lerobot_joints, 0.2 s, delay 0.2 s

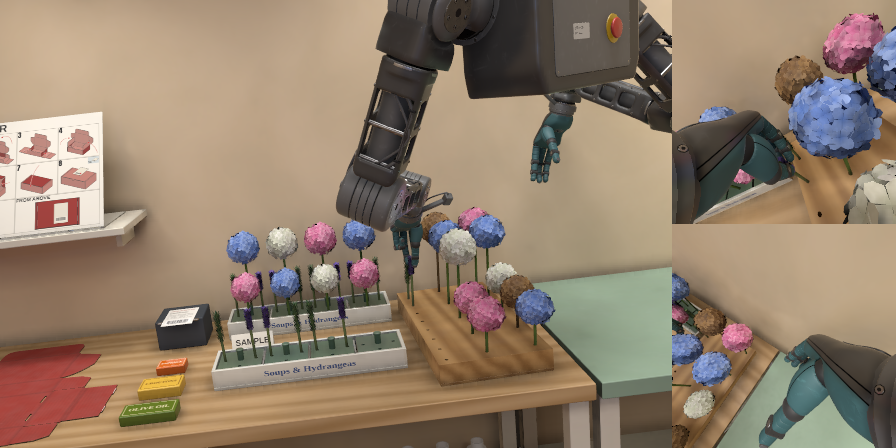R joints -37 20 39 136 49 -96 31, 250 -395 340, -25 49 -83, 77 -43 -48, 96, tips 15 -12 123, 21 106 124, 4 106 125, -13 107 122. L joints 22 11 -65 85 4 -54 35, 432 -88 163, 0 0 -100, -84 55 0, 5, tips 15 -37 125, 24 -54 124, 6 -60 126, -10 -41 63. Torso joints 763. Base. Camera -634 1067 617, 74 -64 -21, -67 -74 -11
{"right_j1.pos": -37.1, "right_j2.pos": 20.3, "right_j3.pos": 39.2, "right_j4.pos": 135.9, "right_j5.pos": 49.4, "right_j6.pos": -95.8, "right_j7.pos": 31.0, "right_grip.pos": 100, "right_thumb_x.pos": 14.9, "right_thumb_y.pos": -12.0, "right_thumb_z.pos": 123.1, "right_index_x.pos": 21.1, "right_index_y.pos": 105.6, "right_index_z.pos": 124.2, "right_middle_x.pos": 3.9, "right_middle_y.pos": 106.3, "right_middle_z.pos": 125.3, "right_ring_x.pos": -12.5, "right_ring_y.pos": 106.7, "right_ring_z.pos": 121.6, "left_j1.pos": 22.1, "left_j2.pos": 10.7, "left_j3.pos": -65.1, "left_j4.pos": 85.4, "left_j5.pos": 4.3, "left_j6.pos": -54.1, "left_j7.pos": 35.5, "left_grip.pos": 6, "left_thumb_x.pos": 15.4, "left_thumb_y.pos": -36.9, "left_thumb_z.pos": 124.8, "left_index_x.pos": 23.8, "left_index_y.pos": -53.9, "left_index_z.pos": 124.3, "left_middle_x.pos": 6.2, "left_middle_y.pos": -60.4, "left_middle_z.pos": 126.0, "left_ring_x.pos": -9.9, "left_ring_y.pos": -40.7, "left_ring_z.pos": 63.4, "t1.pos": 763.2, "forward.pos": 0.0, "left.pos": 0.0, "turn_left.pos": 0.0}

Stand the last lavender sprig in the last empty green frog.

{"right_j1.pos": -37.1, "right_j2.pos": 20.3, "right_j3.pos": 39.2, "right_j4.pos": 135.9, "right_j5.pos": 49.4, "right_j6.pos": -95.8, "right_j7.pos": 31.0, "right_grip.pos": 100, "right_thumb_x.pos": 14.9, "right_thumb_y.pos": -12.0, "right_thumb_z.pos": 123.1, "right_index_x.pos": 21.1, "right_index_y.pos": 105.6, "right_index_z.pos": 124.3, "right_middle_x.pos": 3.9, "right_middle_y.pos": 106.3, "right_middle_z.pos": 125.3, "right_ring_x.pos": -12.6, "right_ring_y.pos": 106.7, "right_ring_z.pos": 121.6, "left_j1.pos": 23.4, "left_j2.pos": 14.2, "left_j3.pos": -64.6, "left_j4.pos": 93.9, "left_j5.pos": 7.1, "left_j6.pos": -60.1, "left_j7.pos": 35.2, "left_grip.pos": 0, "left_thumb_x.pos": 15.1, "left_thumb_y.pos": -40.8, "left_thumb_z.pos": 123.8, "left_index_x.pos": 23.7, "left_index_y.pos": -54.5, "left_index_z.pos": 125.3, "left_middle_x.pos": 6.1, "left_middle_y.pos": -56.7, "left_middle_z.pos": 124.6, "left_ring_x.pos": -9.9, "left_ring_y.pos": -40.7, "left_ring_z.pos": 63.8, "t1.pos": 763.0, "forward.pos": -0.1, "left.pos": -0.1, "turn_left.pos": 0.0}
